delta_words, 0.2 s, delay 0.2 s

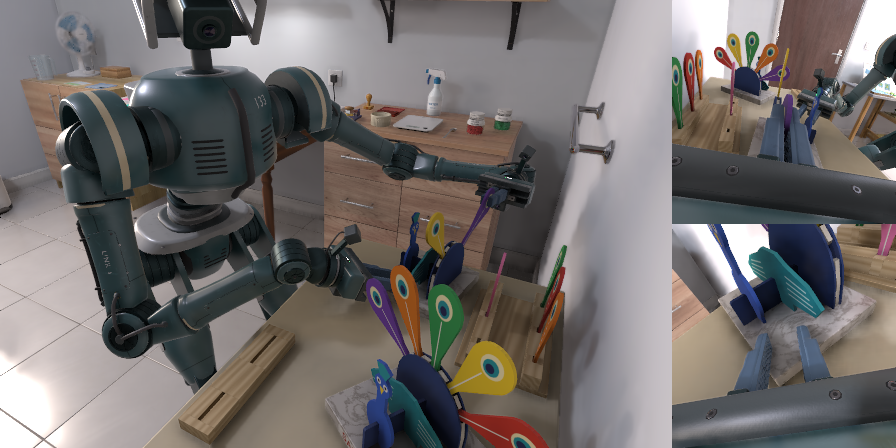R 108 471 653, 86 40 32, 35 0 -94, 28. L 318 360 779, -64 -8 -77, -77 0 64, 3. Base. Camera 506, 1 47 88, 100 -1 0

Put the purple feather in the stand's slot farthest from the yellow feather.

R down 9 near 1 tipleft 2 L left 7 down 8 near 10 tipaway 0 close 3 B500500500
